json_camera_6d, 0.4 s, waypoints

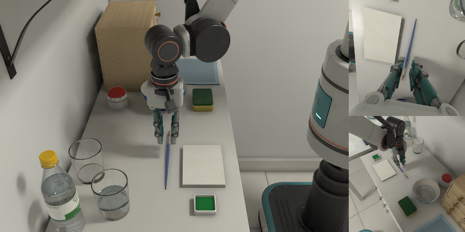R -19 45 915, 2 80 60, -100 -1 5, 22. Camera 647, -3 -81 -59
{"arm": {"position": [-0.019, 0.045, 0.915], "rotation": [-0.050, 0.597, -0.801, -0.999, -0.011, 0.053], "gripper": 0.022}}

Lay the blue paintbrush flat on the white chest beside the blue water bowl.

{"arm": {"position": [-0.018, 0.091, 0.944], "rotation": [-0.032, 0.592, -0.805, -0.999, 0.004, 0.042], "gripper": 0.022}}
